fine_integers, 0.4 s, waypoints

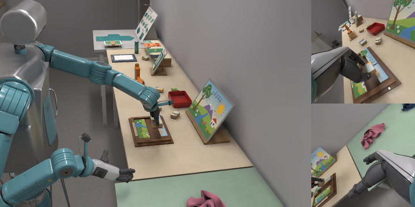R 386 -275 156, 44 82 -37, 71 -56 -41, 96, tips 15 -12 123, 21 106 124, 4 106 125. L 598 75 93, 22 1 -98, -1 -100 -1, 16, tips 16 -26 124, 16 -69 125, 7 -45 63. Base. Camera 319 -1123 842, 20 86 -47, 98 -21 3
38569,-27528,15612,-19971,-6409,-10260,9600,1502,-1201,12308,2122,10562,12425,404,10632,12533,59836,7507,9331,-31152,144,-3390,1554,1596,-2607,12428,1559,-6871,12509,677,-4452,6282,0,0,0

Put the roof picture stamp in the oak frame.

38540,-27537,15580,-19976,-6407,-10257,9600,1500,-1198,12309,2123,10560,12426,403,10630,12534,58438,5596,7109,-31210,141,-3308,45,1635,-4109,12030,1731,-5339,12120,676,-4403,6348,5,-37,-1
